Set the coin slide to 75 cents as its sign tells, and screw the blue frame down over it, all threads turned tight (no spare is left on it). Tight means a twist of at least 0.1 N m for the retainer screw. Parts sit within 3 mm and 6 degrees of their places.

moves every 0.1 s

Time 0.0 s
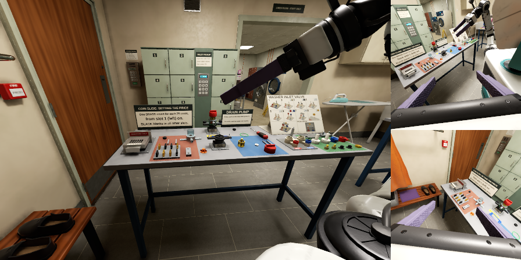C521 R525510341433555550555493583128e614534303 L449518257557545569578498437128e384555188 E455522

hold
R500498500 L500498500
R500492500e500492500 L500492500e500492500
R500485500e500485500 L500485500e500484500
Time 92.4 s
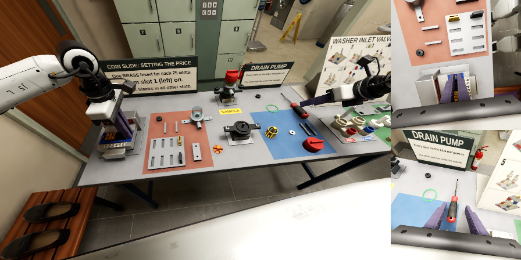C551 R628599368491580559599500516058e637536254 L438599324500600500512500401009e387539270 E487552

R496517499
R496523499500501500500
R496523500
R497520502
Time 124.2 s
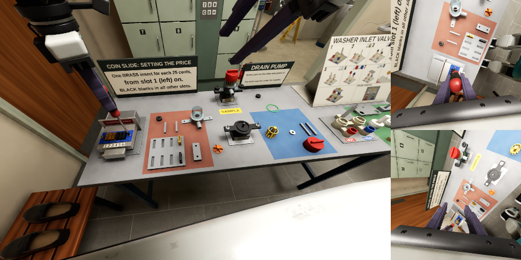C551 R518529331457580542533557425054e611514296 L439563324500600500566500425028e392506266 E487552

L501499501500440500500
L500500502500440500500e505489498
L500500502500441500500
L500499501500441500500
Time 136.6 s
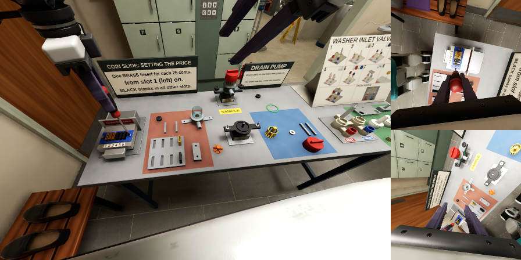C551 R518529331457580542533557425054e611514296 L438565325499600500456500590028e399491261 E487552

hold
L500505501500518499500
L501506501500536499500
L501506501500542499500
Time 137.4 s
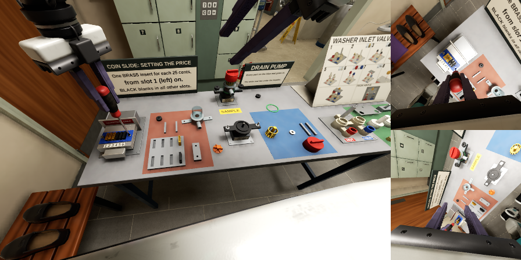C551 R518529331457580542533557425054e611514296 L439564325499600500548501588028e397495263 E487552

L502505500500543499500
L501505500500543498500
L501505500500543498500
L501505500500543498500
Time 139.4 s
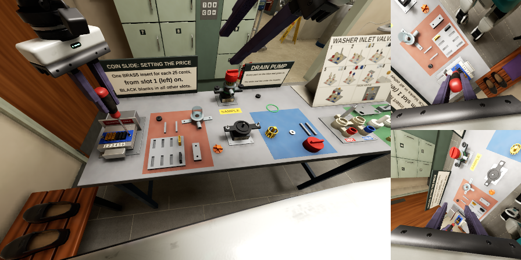C551 R518529331457580542533557425054e611514296 L439565324499600501452501412028e391510267 E487552

L499505500498544499500
L499505500499544500500
L499505500499545500500
L499505500499545500500e499505501
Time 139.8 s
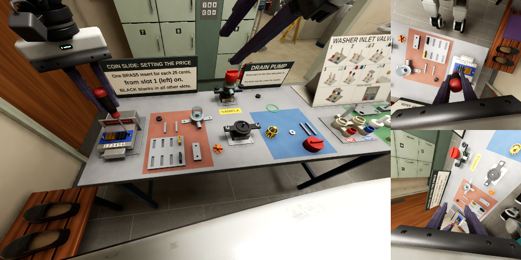C551 R518529331457580542533557425054e611514296 L438565324500600500410500456028e390513268 E487552

L499505500499544500500e499504501
L500505500499535500500e499504501
L500500500500495500500
L500500500
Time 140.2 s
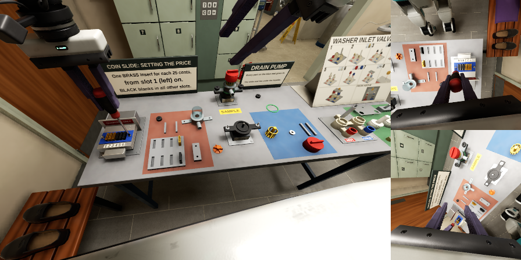C551 R518529330457580542533557425054e611514296 L438565324500600501404500473028e390513268 E487552

hold
hold
hold
L499502500500517500500
L498503499499531500500
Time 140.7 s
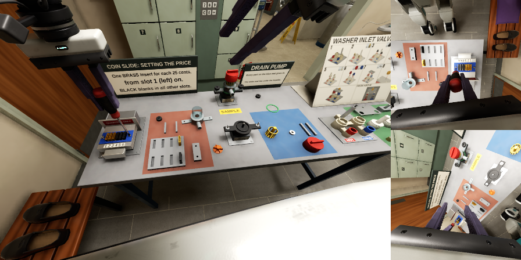C551 R518529331457580542533557425054e611514296 L438565324500600501402500482028e390513268 E487552

L498504499499523500500
hold
L499504499499506501500
hold
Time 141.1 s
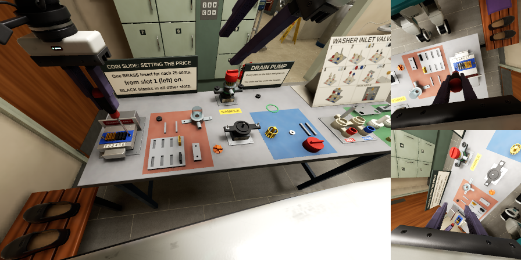C551 R518529330457580542533557425054e611514296 L438565324501600501400501499028e389514268 E487552

hold
L500496499499499501500
L500488499499492501500
L500483499499472501500
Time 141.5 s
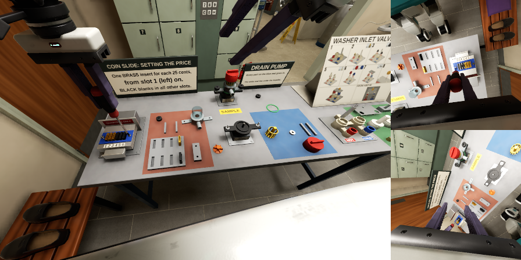C551 R518529330457580542533557425054e611514296 L438563324500600500400500494028e390513268 E487552

L501484499500453500500e504485497
L500490499500445500500e502486495
L499494499500444500500
L497497499500443500500
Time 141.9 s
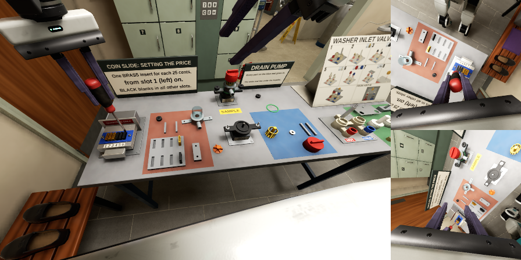C551 R518529330457580542533557425054e611514296 L438558323500600499432500427028e392508267 E487552

L494497499501443500500
L491497499501443500500e497492492
L490499499500443500500e497491491
L488499499500443500500
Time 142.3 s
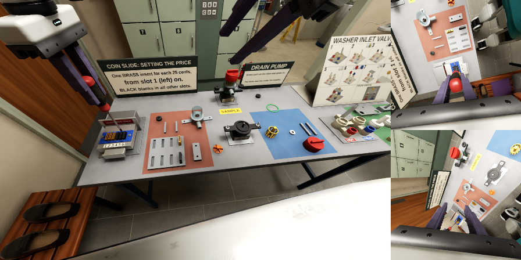C551 R518529330457580542533557425054e611514296 L434557323500600500511500401028e391505264 E487552

L486499499500443500500
L485500499500443500500
L484500500500444500500e496493491
L484500500500444501500e497492490
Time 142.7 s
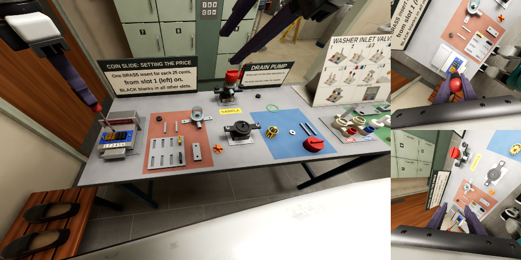C551 R518529330457580542533557425054e611514296 L428557323500600500582499443028e388503260 E487552

L483500500500443501500e497494491
L483501500500443500500e496496491
L484501500500443500500e496495491
L485502499500443501500
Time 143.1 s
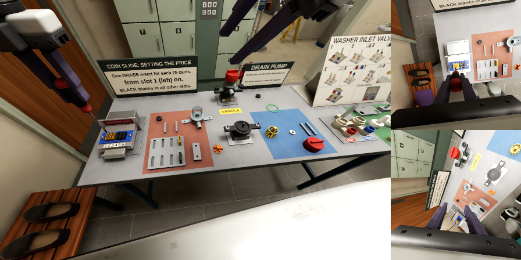C551 R518529330457580542533557425054e611514296 L421557323500600500597500524028e387500256 E487552

L486502499500443501500
L488502499500444501500
L490502499500444500500
L493502500500443500500e502492494
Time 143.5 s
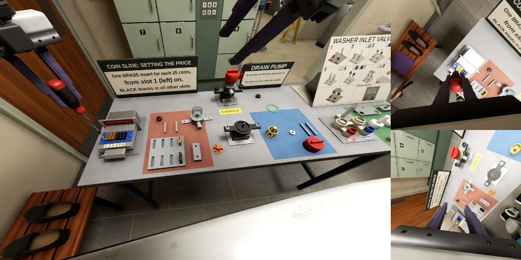C551 R518529330457580542533557425054e611514296 L415558322500600500546500589028e386499254 E487552

L496502500500443501500e504490495
L498502499500443501500e504491496
L499503499500447500500
L499504499500467500500
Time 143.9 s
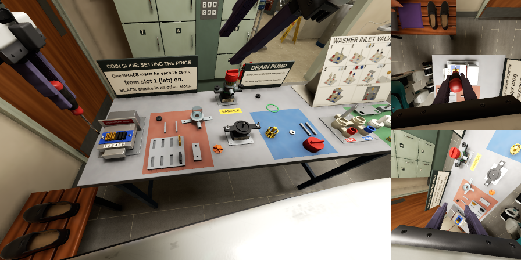C551 R518529331457580542533557425054e611514296 L414559322500600500465500594028e387495252 E487552

L500505500500488500500
hold
hold
hold
hold
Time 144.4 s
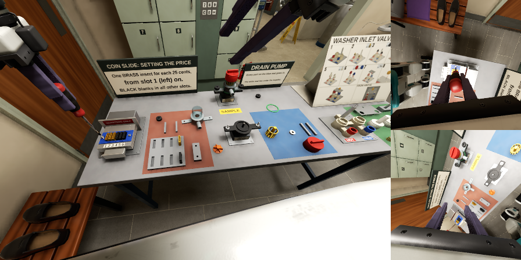C551 R518529330457580542533557425054e611514296 L414561322500600500455500589028e387495252 E487552

L500500500
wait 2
L500502499
L500504499500499500500
L500505499
L501505499
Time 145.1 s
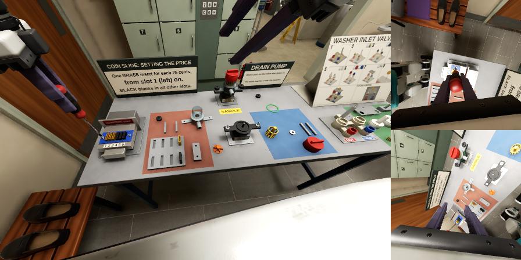C551 R518529330457580542533557425054e611514296 L414562322500600500455500589028e387496252 E487552

L500505500
L500504500
L500504500
hold
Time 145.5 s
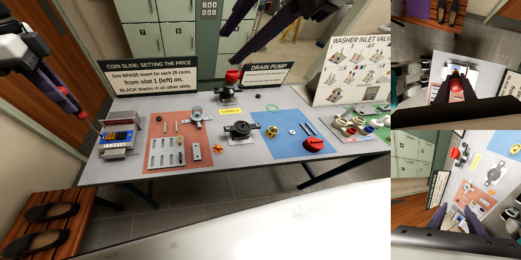C551 R518529331457580542533557425054e611514296 L414563322500600500455500589028e387496252 E487552

hold
L500505500500524500500
L500505500500548500500
L499505500500557500500e495509502
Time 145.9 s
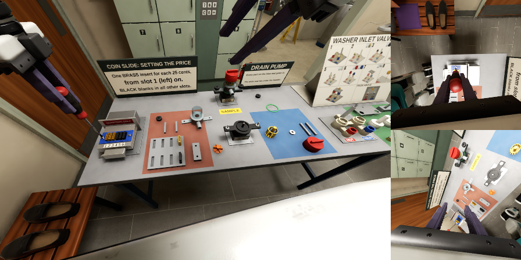C551 R518529331457580542533557425054e611514296 L414563322500600500487500599028e386498252 E487552

L499505501499557500500e496508502
L500504501500557500500e496509502
L500504500500558500500e496509502
L500504500500558500500e496509502
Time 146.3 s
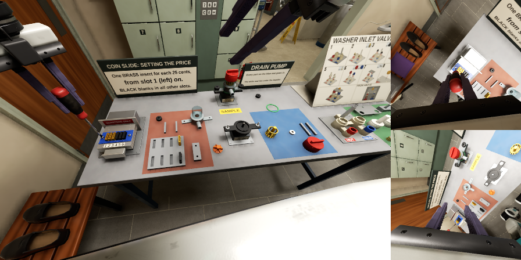C551 R518529331457580542533557425054e611514296 L414563322500600500566500575028e384501253 E487552

L500504500500558500500e496509502
L499504500500558500500e496509502
L499504500500558500500e496509502
L499504500499558500500e497509502
